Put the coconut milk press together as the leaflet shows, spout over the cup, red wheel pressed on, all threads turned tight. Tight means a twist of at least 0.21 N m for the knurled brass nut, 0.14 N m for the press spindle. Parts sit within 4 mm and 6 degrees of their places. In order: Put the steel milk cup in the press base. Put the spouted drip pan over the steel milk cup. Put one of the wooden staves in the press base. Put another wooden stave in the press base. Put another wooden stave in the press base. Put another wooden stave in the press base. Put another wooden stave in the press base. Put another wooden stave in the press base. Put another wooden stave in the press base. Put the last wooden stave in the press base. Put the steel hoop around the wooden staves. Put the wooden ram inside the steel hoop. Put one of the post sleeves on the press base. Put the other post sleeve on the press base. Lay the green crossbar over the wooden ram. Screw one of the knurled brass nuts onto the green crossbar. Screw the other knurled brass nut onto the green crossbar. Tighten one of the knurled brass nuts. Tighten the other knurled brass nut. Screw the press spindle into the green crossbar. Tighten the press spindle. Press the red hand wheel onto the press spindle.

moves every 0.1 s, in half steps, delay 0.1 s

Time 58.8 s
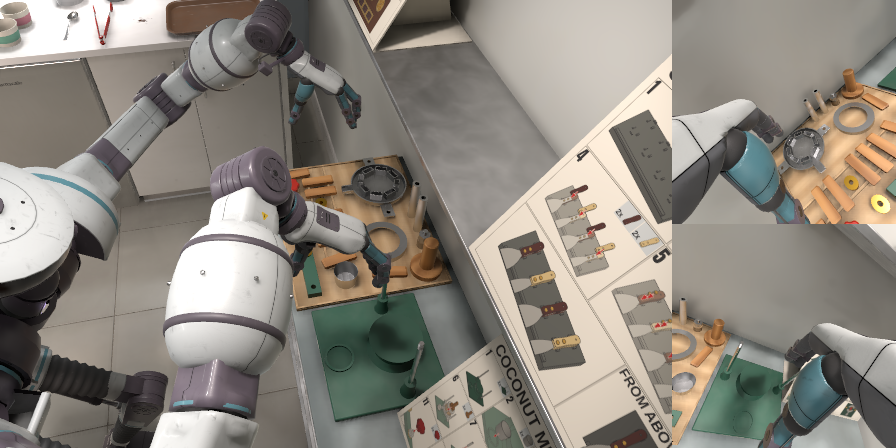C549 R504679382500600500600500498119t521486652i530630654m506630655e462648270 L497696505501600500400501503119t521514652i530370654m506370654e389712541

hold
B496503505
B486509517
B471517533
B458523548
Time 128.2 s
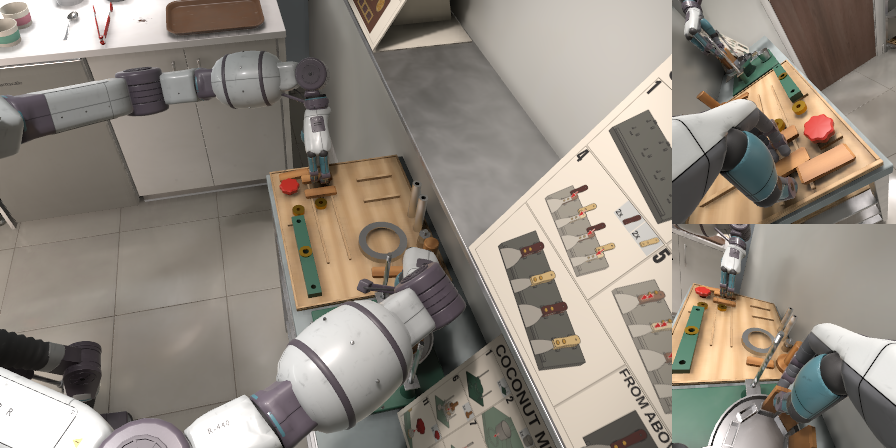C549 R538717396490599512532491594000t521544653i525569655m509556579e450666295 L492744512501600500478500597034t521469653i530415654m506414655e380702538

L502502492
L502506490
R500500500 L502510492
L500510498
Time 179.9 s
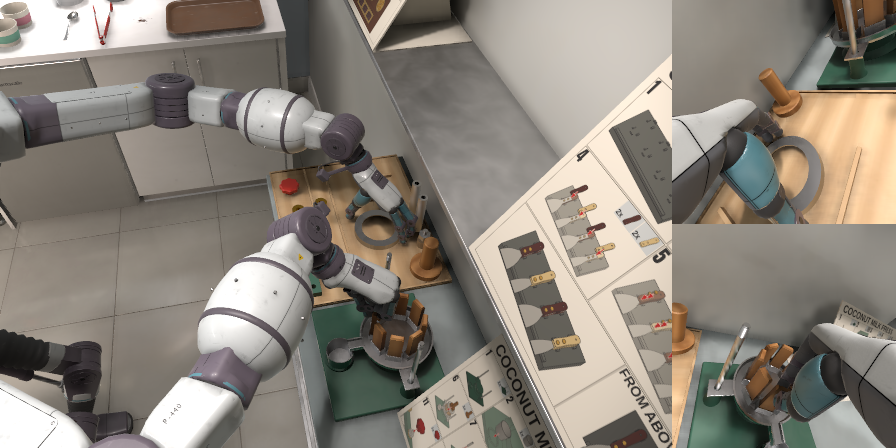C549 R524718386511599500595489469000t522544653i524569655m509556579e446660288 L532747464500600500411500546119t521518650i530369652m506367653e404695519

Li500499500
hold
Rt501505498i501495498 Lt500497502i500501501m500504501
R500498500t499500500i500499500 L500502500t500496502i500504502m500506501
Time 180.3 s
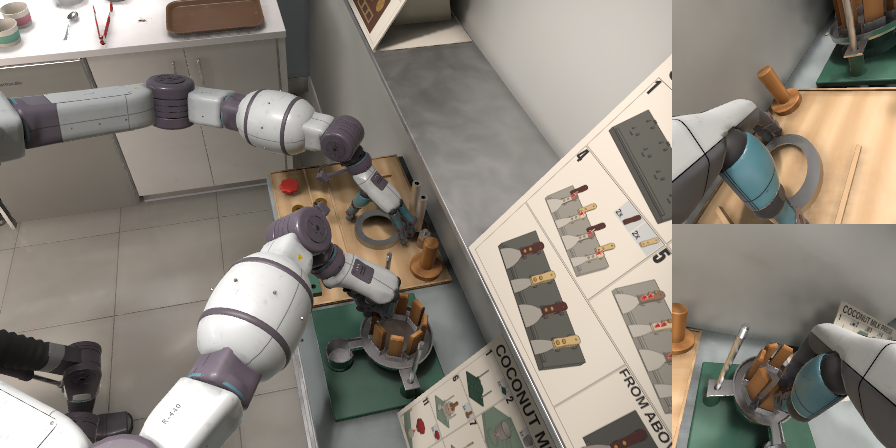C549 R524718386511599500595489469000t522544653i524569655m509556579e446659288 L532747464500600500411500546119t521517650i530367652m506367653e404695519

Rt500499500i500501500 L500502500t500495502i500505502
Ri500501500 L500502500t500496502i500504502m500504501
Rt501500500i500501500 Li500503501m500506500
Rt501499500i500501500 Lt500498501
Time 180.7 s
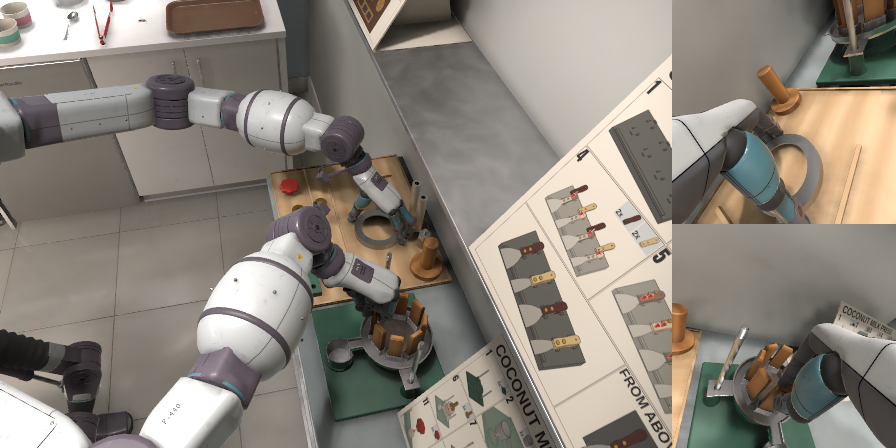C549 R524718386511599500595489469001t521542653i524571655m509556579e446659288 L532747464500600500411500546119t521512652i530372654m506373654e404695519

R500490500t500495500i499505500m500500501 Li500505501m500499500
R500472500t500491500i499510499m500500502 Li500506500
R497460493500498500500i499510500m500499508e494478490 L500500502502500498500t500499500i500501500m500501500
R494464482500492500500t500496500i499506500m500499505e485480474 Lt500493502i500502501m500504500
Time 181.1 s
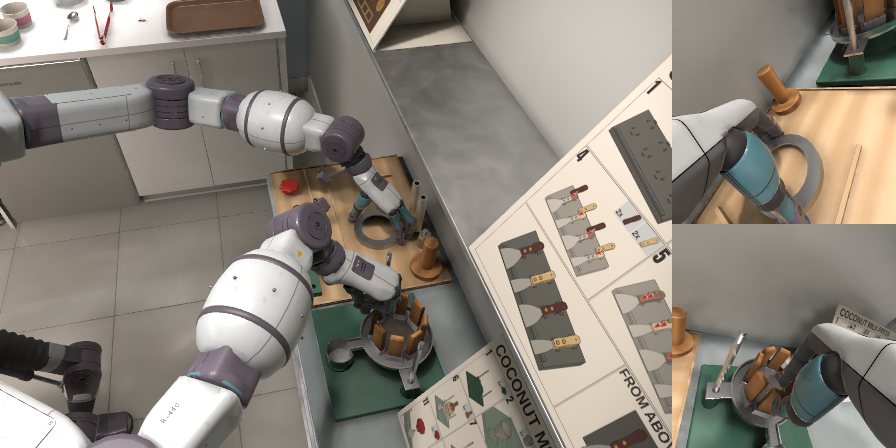C549 R524714386511599500595489470010t521536653i524578655m509555581e446659288 L532748464500600500411500546117t521512652i530376654m506373654e404696519

R485470458500482502500m500499508e469484446 L500500500500500500500t500487503i500506502m500506500
R476472431499470504500m500500507e447488415 Lt500485504i500510503m500506501
R469468407499456506500m500500506 L499490496
R463466391498444508500 L497474495t500485503i500511502m500508501
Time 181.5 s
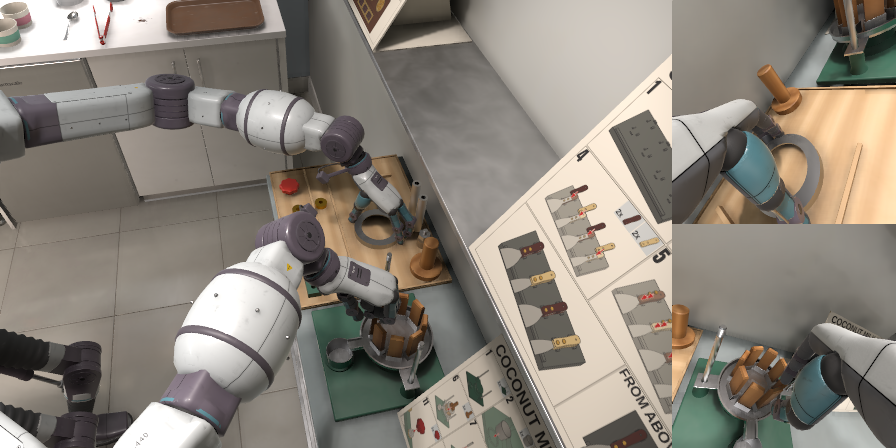C549 R520708377510600500598490485014t521534653i523582655m509554591e440655278 L532747465501600500411500546114t522510653i530375655m506375654e404695519

R458466384498436510500t500501500m500500502 L486464480
R456460384498434508500 L472454461500498500500m500507500
R457460390500438508500 L453446436500496500500
R461464397500446508500 L441438417500492500500
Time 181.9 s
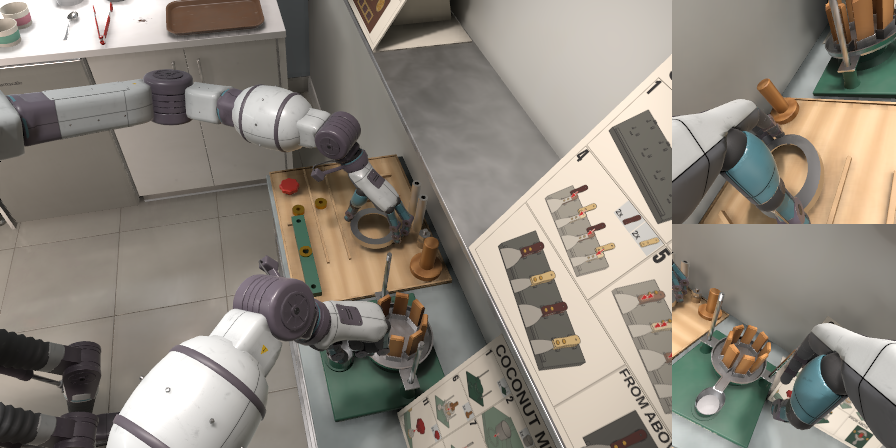C549 R512701354505600500596495528013t521534653i523582655m509554593e420655254 L528740459501600500411500545114t522511653i530377655m506376655e403693520

R470468413501456506500 L433432405500490500500
R477476436499470504500 L430434400500488500500e505476507
R486486460499484504500e471496481 L431436397500488502500e513474499
R493494484 L433434395500488502500e524474485
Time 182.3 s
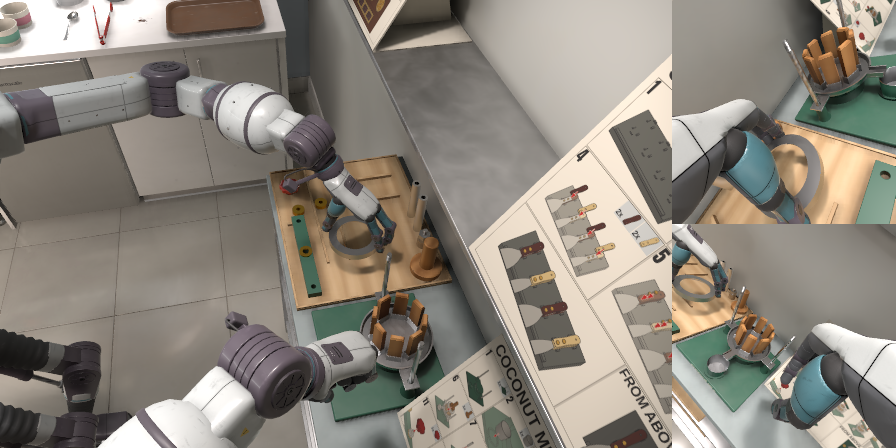C549 R506695338502600501585498553013t521534653i523582655m509554593e406657242 L515727440502600500408501538114t522511653i530377655m506376655e402689523

R498496498500498502500 L440432390500488502500e534472469
L449434388500486502500e543472454
L467438382500486502500e553472438
R500502498 L492444377500488500500e563470418
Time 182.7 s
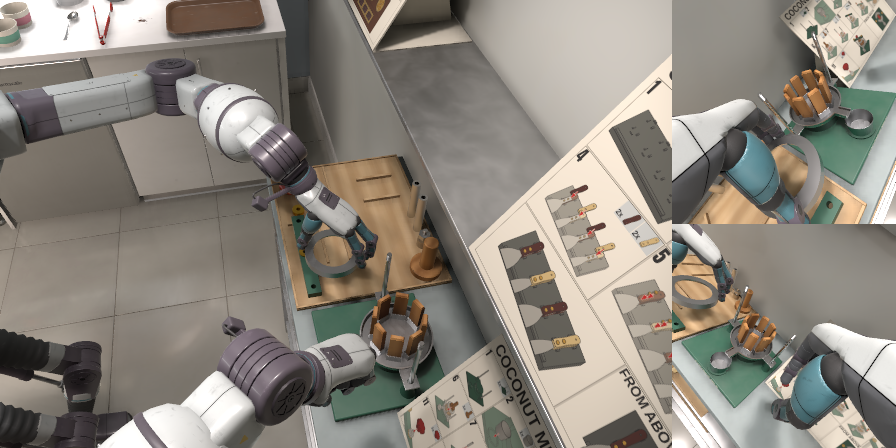C549 R505694337500600500584499554013t521534653i523582655m509554593e404656241 L503714418501600500404501529114t522511653i530377655m506376655e408684518

L529454379500488500500e570468399
L565470391500488502500e569470384
L594486408500488502500e562476378
L615498425500488500500e554480377
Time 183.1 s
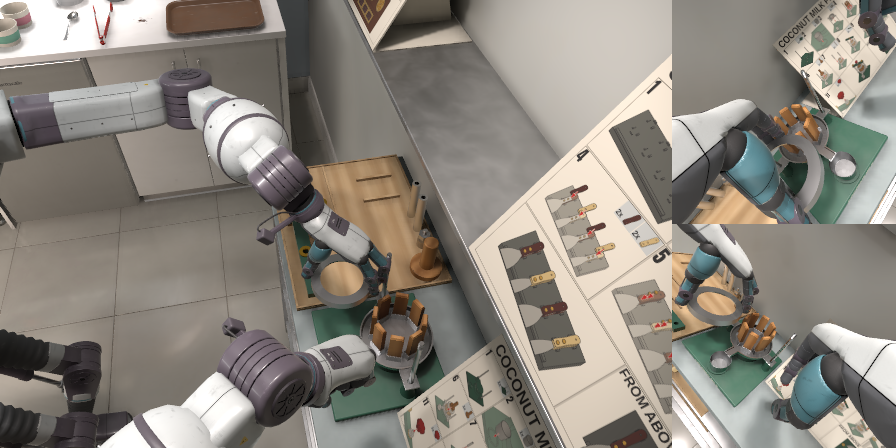C549 R505694337500600500584500554013t521534653i523582655m509554593e404656241 L511706395500600500402500520114t522511653i530377655m506376655e421678498

L615508442500490498500e541486388
L601512459501492496500e531486405
L574516473501494496500t499484503i499508501m501506500
L543520489
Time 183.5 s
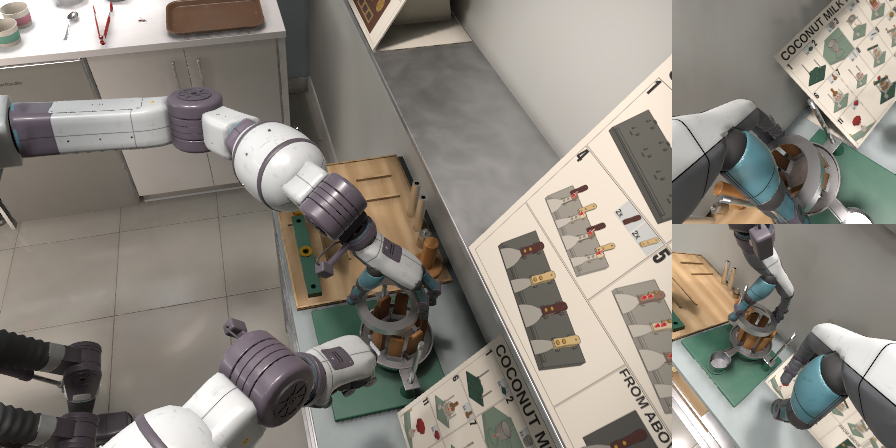C549 R506695337500600500584500554013t521534653i523582655m509554593e404656241 L532708383499600500401499514114t522511653i530377655m506376655e431674475

L519518498
hold
hold
hold
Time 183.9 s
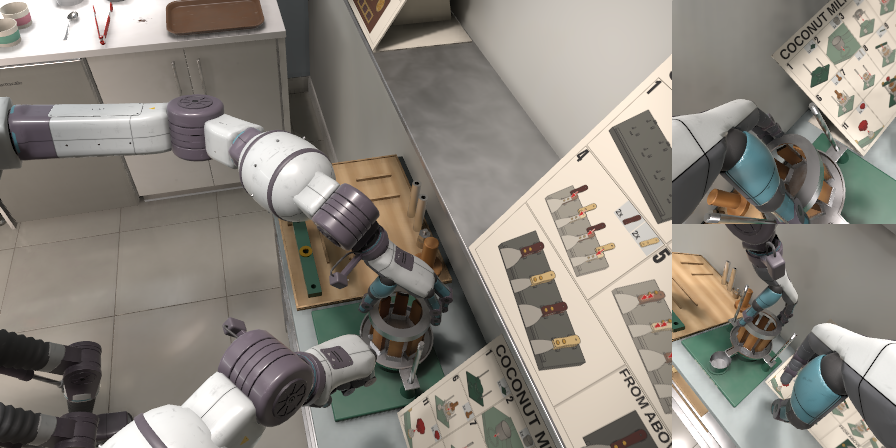C549 R506694337500600500584500554013t521534653i523582655m509554593e404656241 L536711382500600500401500513114t521510653i530376654m506376654e432675469

L500500500
L502500500500500498500
L504500501504500499500
L502502502504500499500
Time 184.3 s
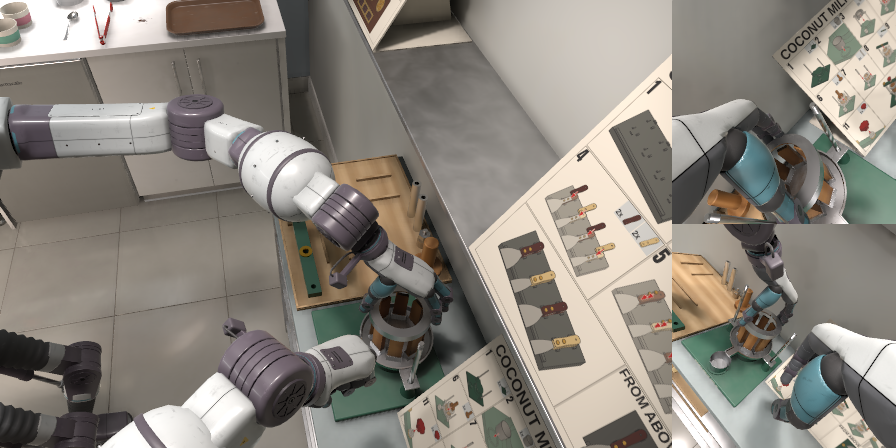C549 R506694337500600500584500554013t521534653i523582655m509554593e404656241 L536711382501600501401501513114t521510653i530376654m506376654e432675470

L500502500
L500506502
L500504500
L500508500
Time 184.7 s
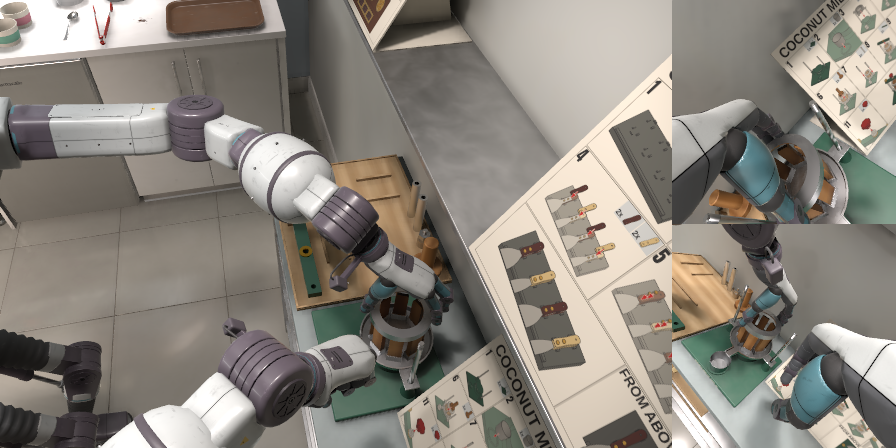C549 R506694337500600500584500554013t521534653i523582655m509554593e404656241 L537712383501600502401501513114t521510653i530376654m506376654e432675469

L500508500
L500510500
L500510500
L500510500
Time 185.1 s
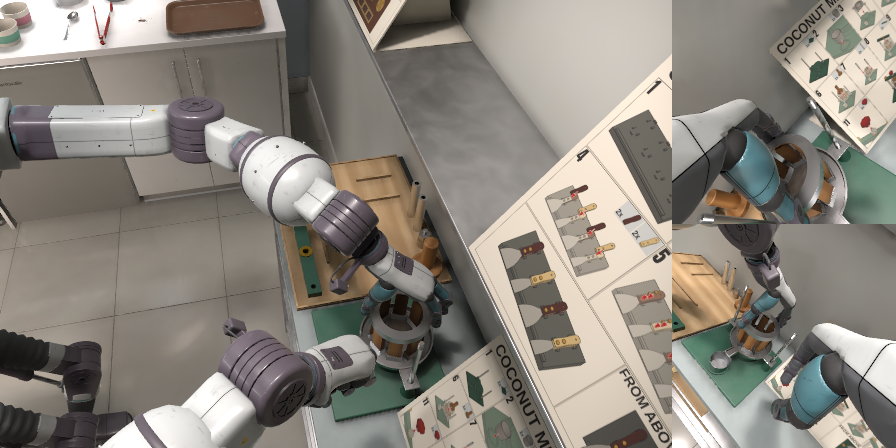C549 R506694337500600500584500554013t521534653i523582655m509554593e404656241 L537714383501600502401501513114t521510653i530376654m506376654e432676469

L500510500
L500506500
hold
hold
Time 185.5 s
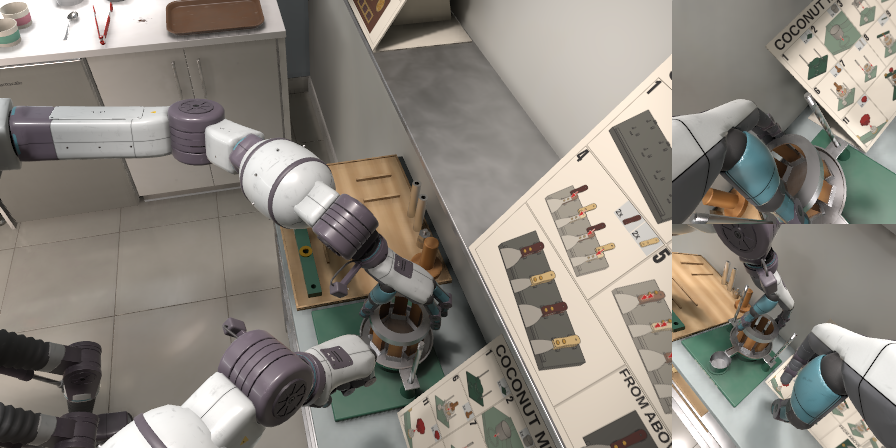C549 R506694337500600500584499554013t521534653i523582655m509554593e404656241 L537716382501600502401501513114t521510653i530377655m506376654e432678469

Rt500498500i500502500 Lt500489503i499506502m500505501
Rt500494500i499505500 Lt500497501i500502500m500501500
Rt500491500i499508500 L500498500t501500500i500499500m500499500
Rt500492500i499508500 Lt501500500
Lt500501500i500499500m500499500
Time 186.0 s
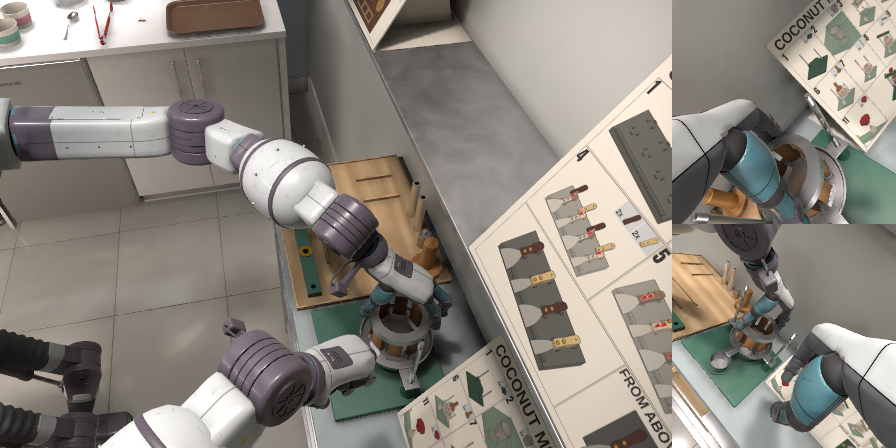C549 R506694337500600500584499554021t521529653i522587655m509554593e404656241 L537716382501600502401500513116t521512652i530375654m506375654e432678469

L500496500m500499500
L500482500t500503499i500497500m500497500
L497466503t500505498i500493498m500493499
L493456513t500504498m500494499
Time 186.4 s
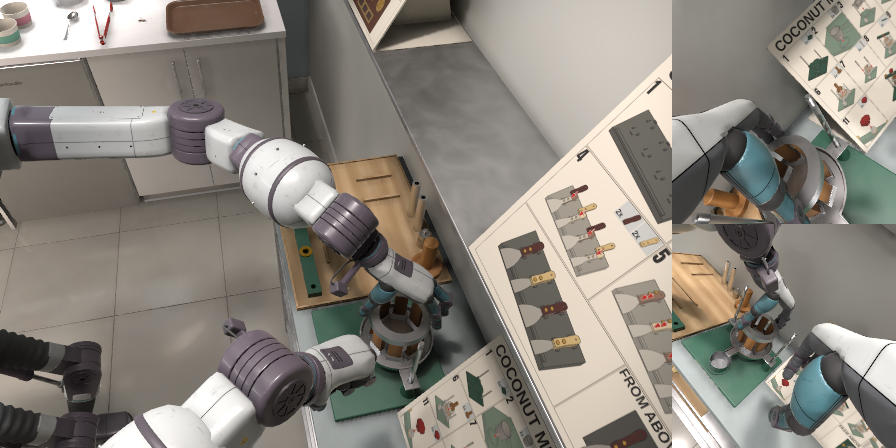C549 R506694337500600500584500554028t521525653i522592655m509554593e404656241 L537715382501600502401501513119t522513652i530373654m506373654e432677469

R501500504 L487450530t500502499e495472532
R511502525 L479438551500502500500e490468553
R526506551500498500500 L472424572e485466568
R543512581500496500500 L469428592498502502500t500499500e475474585
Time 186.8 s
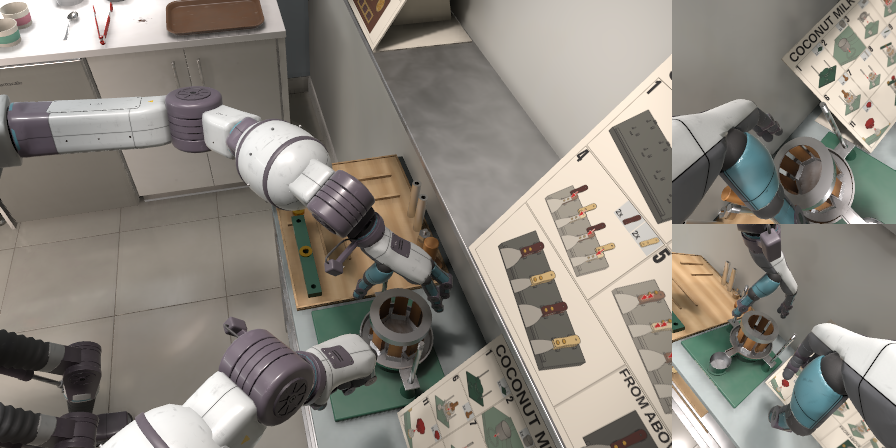C549 R506694338500600501584499554028t521524653i522592655m509554593e406656242 L534704388502600503401501513119t522517650i530368652m506367653e431672475

R559512603500496498500 L474440609498504502500
R569512614500494498500 L479468620
R577512615500494498500e593494590 L484496628500504502500
R581512614500494498500e589490598 L486520628
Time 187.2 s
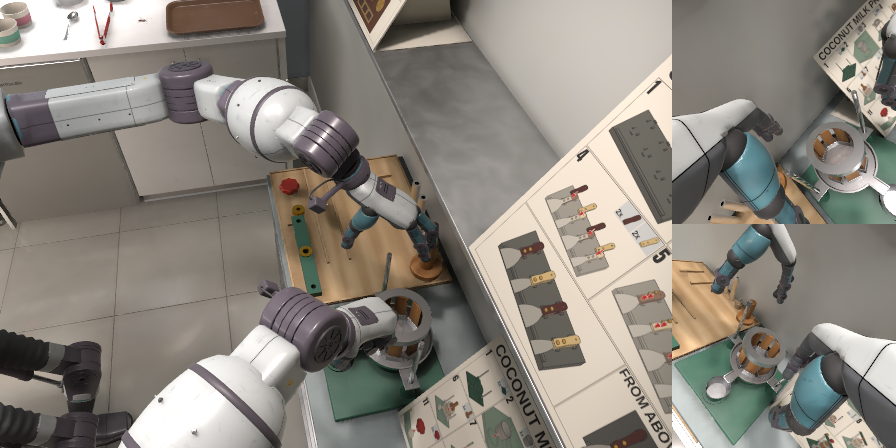C549 R517697357500600501582499557028t521524653i522592655m509554593e421654255 L528692408502600502401502515119t522516650i530368652m506367653e425668493

R581512614501494496500e584494603 L488532626500504502500e450522587
R579514614501494496500e577502605 L489542625498504502500e447526582
R579518614501494496500e572506610 L491542625498504502500e446526576
R575524615501494496500e567510615 L489544625e445526572
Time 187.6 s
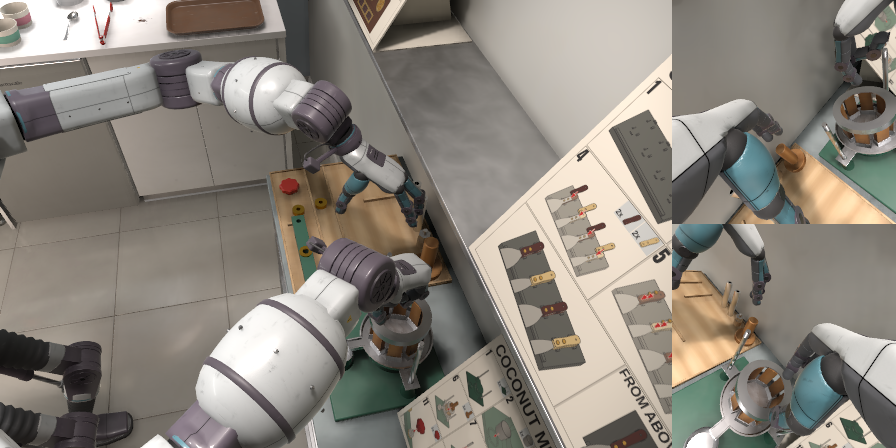C549 R533699381501600501580499560028t521524653i522592655m509554593e439653276 L526697434502600501402501518119t522516650i530368652m506367653e414673511

R572528618501494496500e558514617 L489544623500502502500
R564534619503494497500e555516623 L489538616500504500500
R557536621503494497500e545520623 L489534604
R551542622501494496500e536524625 L490526582
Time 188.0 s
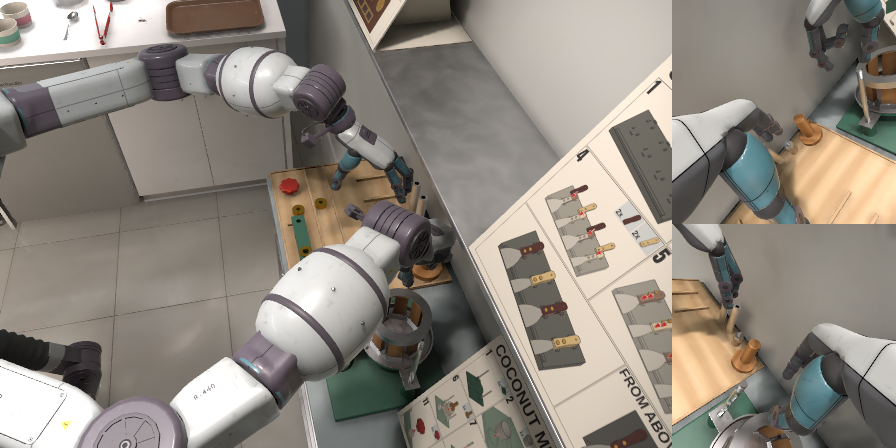C549 R547705405501600502577498564028t521524653i522592655m509554593e451656300 L523706459501600501402501520119t522516650i530368652m506367653e403678525

R547544621501494496500e531528630 L492518556500500502500
R539546609501494496500e524526622 L498510528
R529542592
R517536561
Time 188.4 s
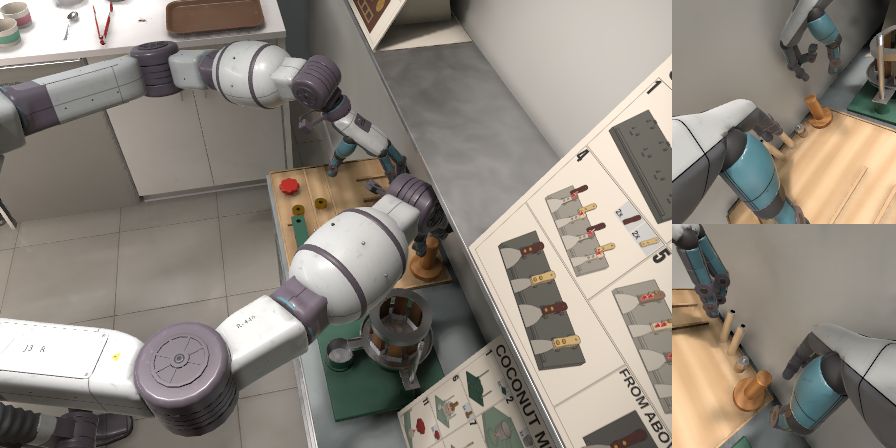C549 R556714429501600503574497567028t521524653i522592655m509554593e458661327 L522710472501600500402501521119t522516650i530368652m506367653e397680530

R509528533
R504518509
hold
hold
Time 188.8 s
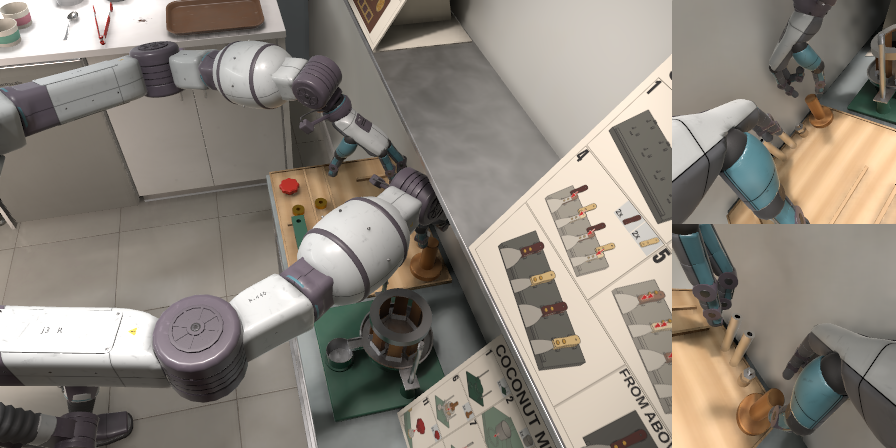C549 R558720438502600503573496568028t521524653i522592655m509554593e459664337 L522710471501600500402501521119t522516650i530368652m506367653e397680530

hold
R502514498500498500500
R503528497
R503536497 L500500500
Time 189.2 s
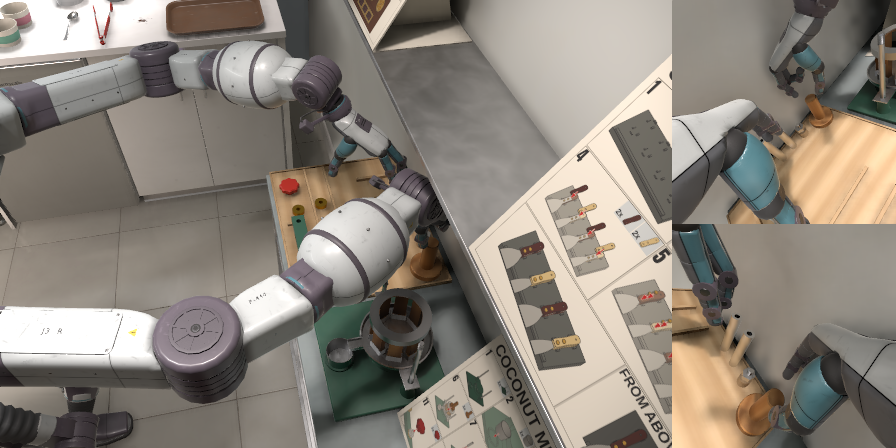C549 R559720438503600503573496568028t521524653i522592655m509554593e459665337 L522710471501600500402501521119t522516650i530368652m506367653e397680530

R502530498
R500518500
R498506500
hold
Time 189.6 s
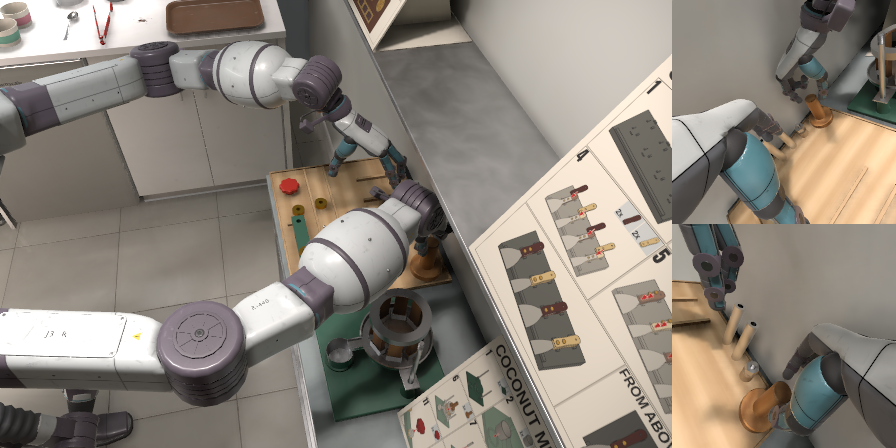C549 R559727438502600503573496568028t521524653i522592655m509554593e459669337 L522710471501600500402501521119t522516650i530368652m506367653e397680530

hold
R502502500t500503500i500497500 Lt500499501i500503501m500502501
R502504500t500506500i501494500 Lt500496502i500506502m500506501
Ri501494500 Lt500493503i500509502m500509501
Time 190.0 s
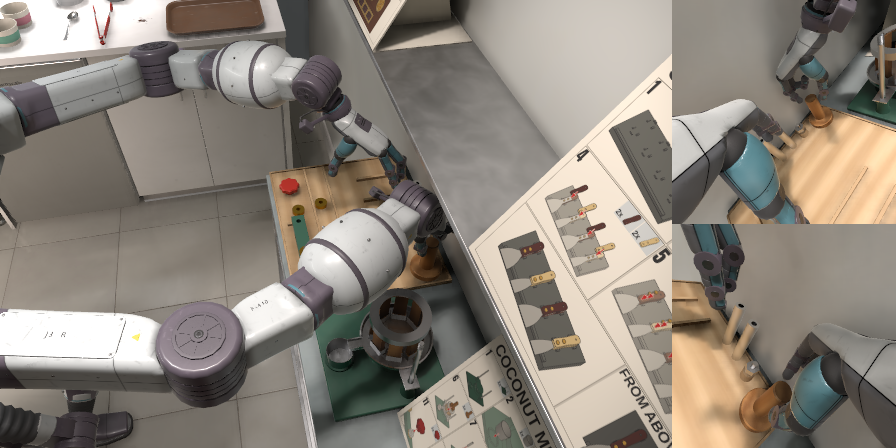C549 R559726438503600503573496568027t521525653i522591655m509554593e459668337 L522710471501600500402501521119t521516651i530368653m506367654e397680530

Rt500504500i501494500 Lt500490502i500510501m500510500
Rt500504500i500494500 L508500502501496496500t500490501i500509500m500511500
Rt500504500i500494500 L516502503499492494500t500490500i500508500m500511500
Rt500499500i501494500 L520504502500488492500t500492500i500509500m500511500
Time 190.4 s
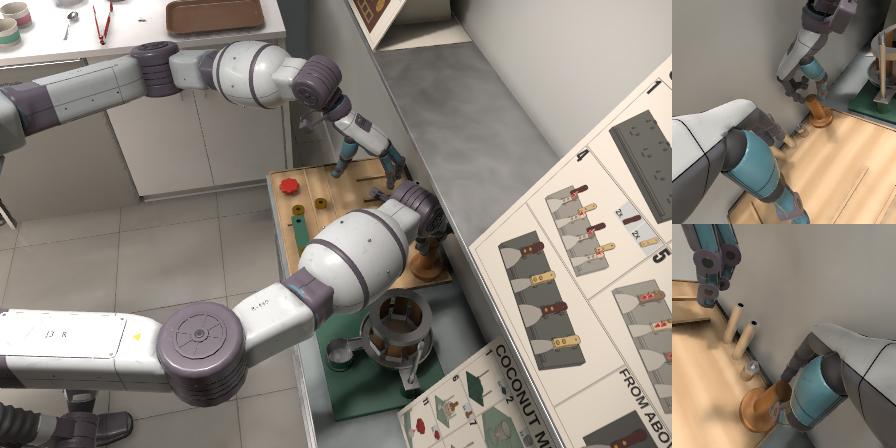C549 R559727438503600503573496568018t521531653i523584655m509554593e459669337 L522710472501600501402501520106t521507653i530381655m506380654e397680530

Rt500503499i500496499m500500499 L521504505502486492500i500510500m500510500
Rt501509498i501492498m500500497 L522504503502486492500t500497498i500510500m500510500
R500498500t502516496i502488496m500499496 L524504503502484490500t500494499i500510500m500511500
R498480500i502487496m500500496 L526504504503482488500t500491500i500510500m500511500
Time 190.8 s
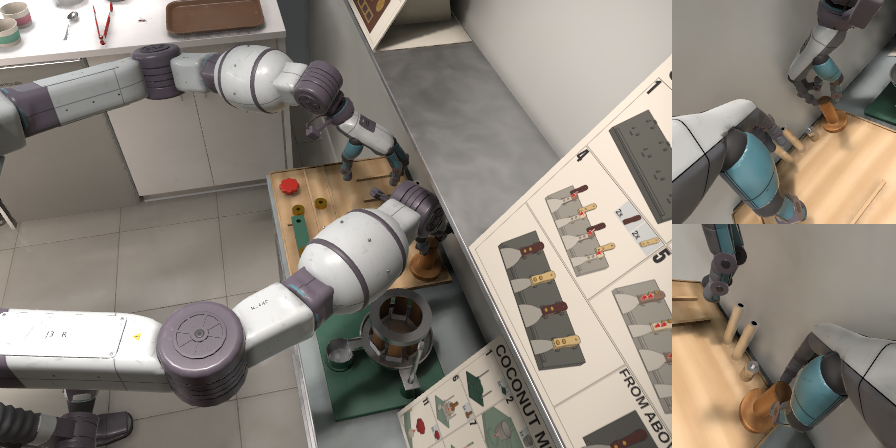C549 R559727438503600503573496568016t521531653i523581655m509554592e459669337 L527711473507600501401506511084t522498653i530393655m506393654e398681529

R494462501t501515497i502486496m500500496e500474492 L528504504503478486500t500490500i500511500m500511500
R474454496m500500496 L529504506503476484500t500489500i500511500m500511500
R447456490498502500500m500500496 L528504504503476484500t500489500i500511500m500510500
R418452480500504500500m500500496 L528504504503476484500t500489500i500505500m500505500
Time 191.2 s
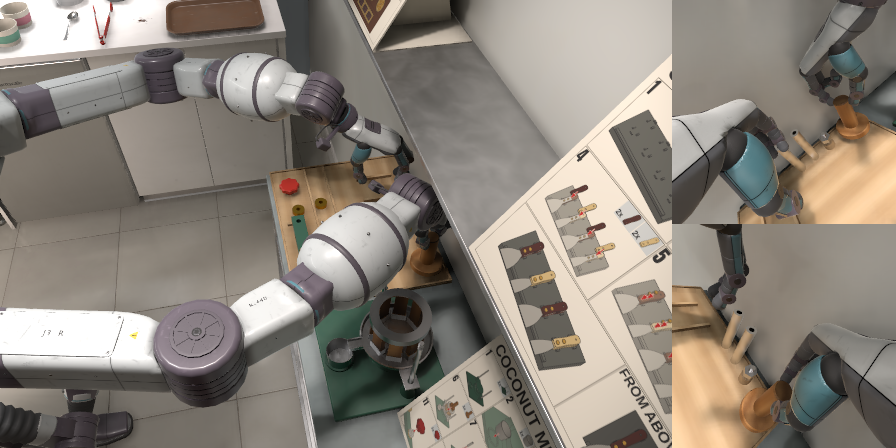C549 R557721438503600503573496568015t521532653i523581655m509554587e459665335 L533712474515599504401515496058t522486653i530407655m506408654e400683527

R398440471500506500500e484452398 L530504503503476484500t500489500i500504500m500503500
R388434461500506502500m500500496e478444397 L530504505503476484500t500495500i500501500m499500500
R385428454500506502500e473448400 L530506505503476484500t500499500i500504500m500503500
R391426445502508502500e468454403 L529506506503476484500i500501500m500501500
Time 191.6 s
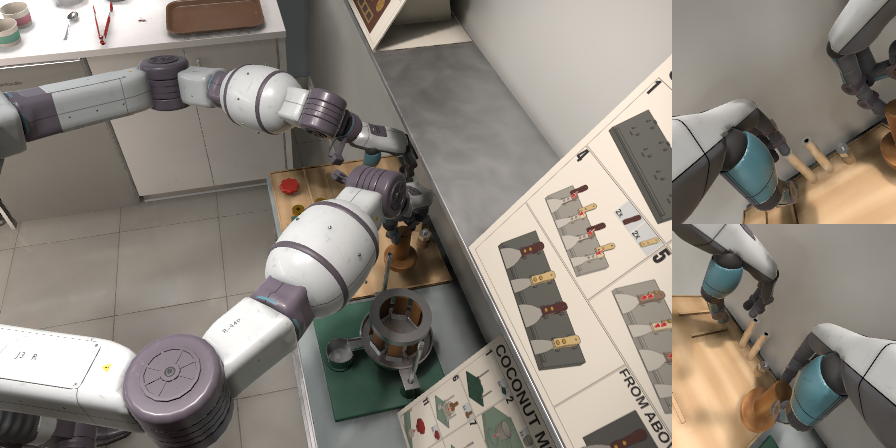C549 R538710432504600503575495565015t521532653i523581655m509554582e456656316 L540713475524597509405525480039t522474653i530414655m506414654e403686523

R397428436500508502500t502515497m500501498e462458402 L528510504503476486500t500497500
R415426420499508504500e458458405 L530506505503478486500t500499500i500501500
R435432404499508504500e455468408 L526512502503480488500t500494499i500504499m500502499
R477432392499508504500e454474414 L530500505503482486500t500499500i500499500m500500501
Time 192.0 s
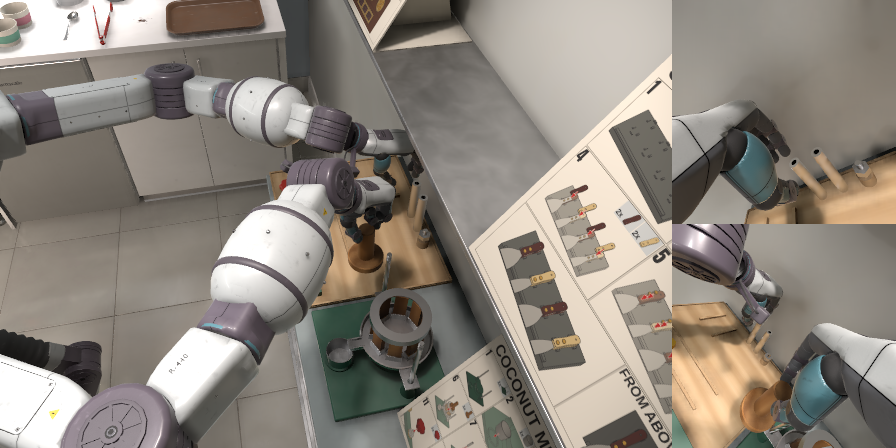C549 R518696419505600502579495561015t521532653i523581655m509555579e449647295 L545714476531594515413534466037t522473653i530415655m506415654e406689518

R513452386499506504500e459490427 L524508501503482488500t500499500i500499500m500500501e518506473
R557472392499506504500e469502446 L524510503502484490500t500495500i500502500m500501500
R587486403500506502500e484504472 L520508504502488492500t500500501i500499500m500500499
R591506424500506502500 L514518503503492497500t499500500
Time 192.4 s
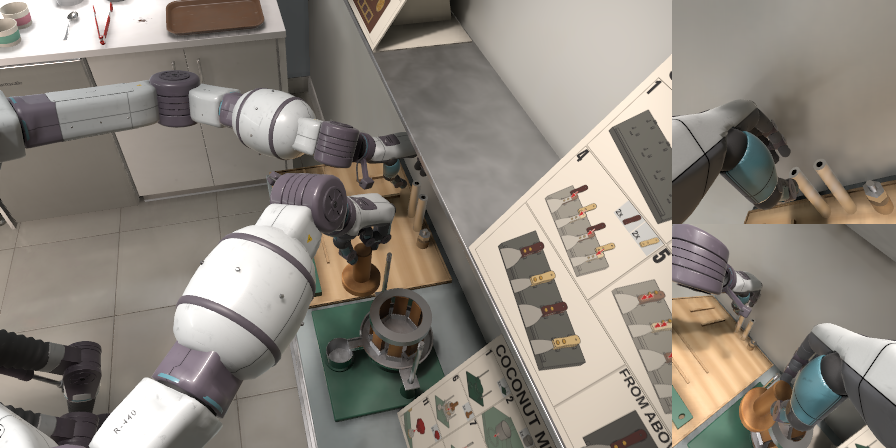C549 R519685397504600503582495557015t521532653i523581655m509555579e440644280 L551714477537591520421542456033t522470653i530416654m506415655e410689513

R582510444 L511512505503494497500m500499500
R552516470498504500500 L508510502500496498500
R526520485 L504510501500496498500
R507514497 L502506500
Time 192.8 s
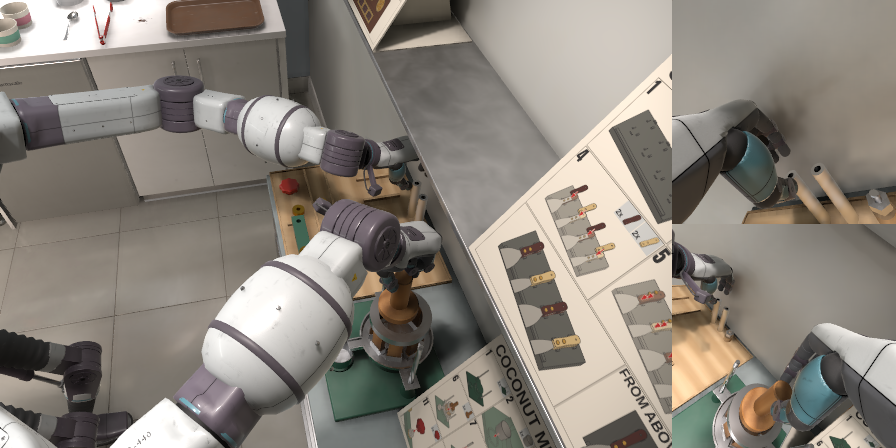C549 R535687385503600502584496555015t521532653i523581655m509555579e441647280 L554717478538590523424544452034t521470653i530415654m506415654e412691510

R500506498500500498500
hold
hold
R500520502 L500524500
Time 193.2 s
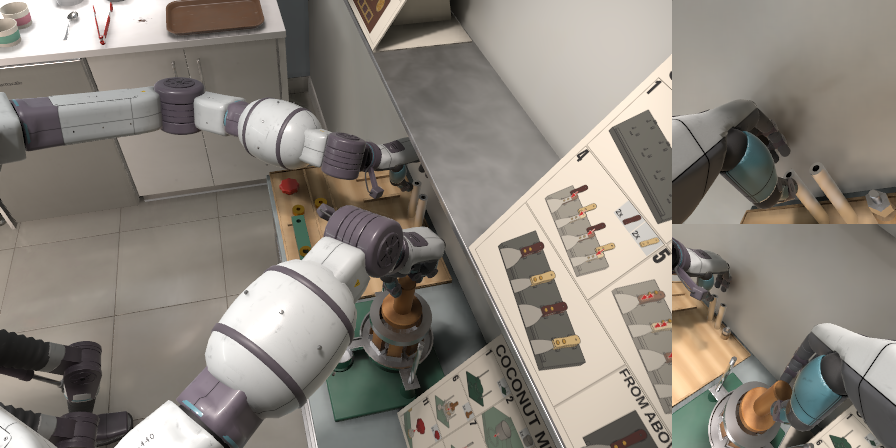C549 R536689384504600502584496554015t521532653i523581655m509555579e441648279 L554718478538590523425545452034t521470653i530415654m506415654e412692510

R500544502502500500500 L502548500
R500566502e501522496 L502560500
R502572500e501524496 L504548501
R500574500e500524498 L500530500e496508499
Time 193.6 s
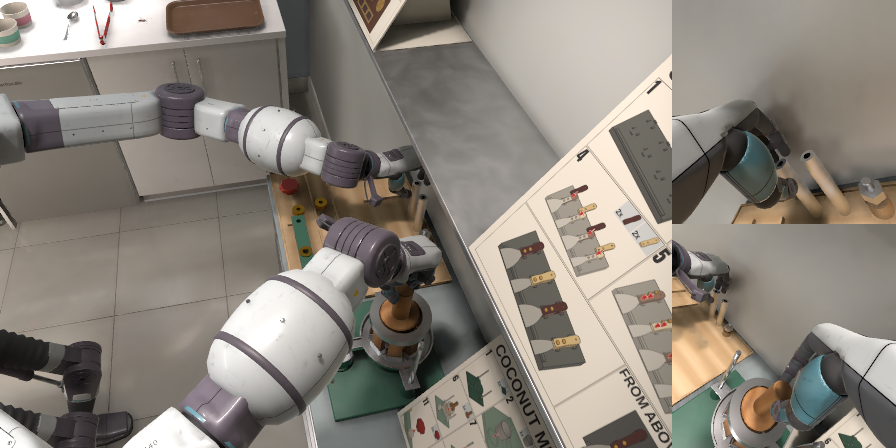C549 R536697385503600503584496554015t521532653i523581655m509555579e441651279 L554725478538590523425544452034t521470653i530415654m506415654e411695509

R498572500
R498552500
R498540500
R500518500
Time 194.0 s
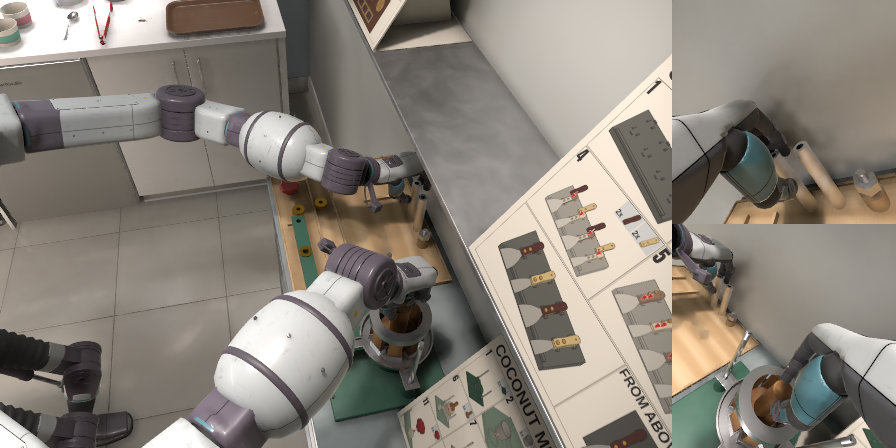C549 R536711385503600503584496554015t521532653i523581655m509555579e441656278 L554729478538589523425545452034t521470653i530415654m506415654e411696508

hold
hold
Rt502511498i501490498 L500500502t500499500i500501500m500501500
R500498500t501504499i501496499 L500502502t500495500i500504500m500505500
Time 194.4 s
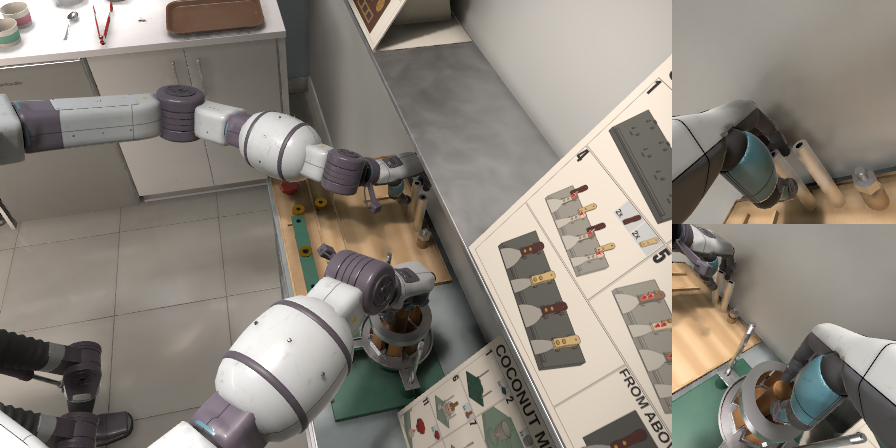C549 R536713385503600503584496554015t521532653i523581655m509555579e441657278 L554729478538590523425545452034t521470653i530415654m506415654e411696508

Rt500499500i500500499
Ri500500499 Lt500496500i500504500m500505500
Rt500499500i500501500 L500500500t500497500i500504500m500505500
R500496500t500499500 Lt500497500i500504500m500505500
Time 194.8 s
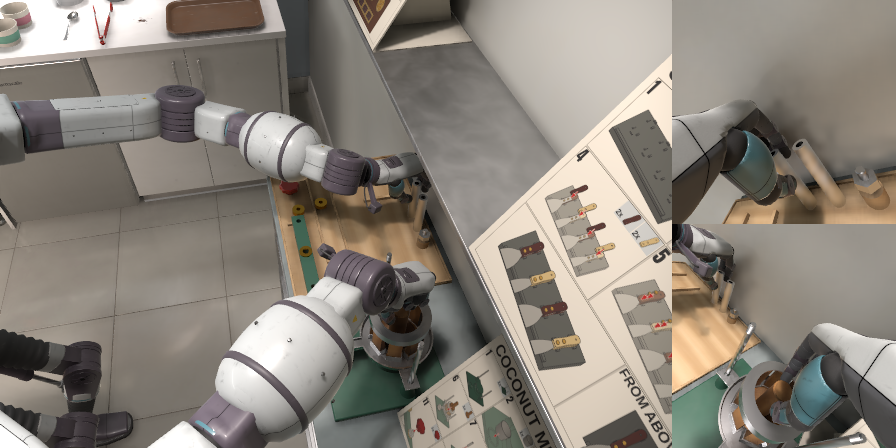C549 R536713385503600503584495554018t521531653i523583654m509555579e441657278 L554729478538590523425545452024t521465653i530419654m506421654e411696508

R500480500t500497500i500502500 Lt500497500i500504500m500505500
R498464498t500495500i499505500m500499504 Lt500497500i500504500m500505500
R492458488t500497500m500499508 Lt500496500i500505500m500505500
R484466472t500499500m500498509e484478478 L500496500t500499500i500501500m500501500
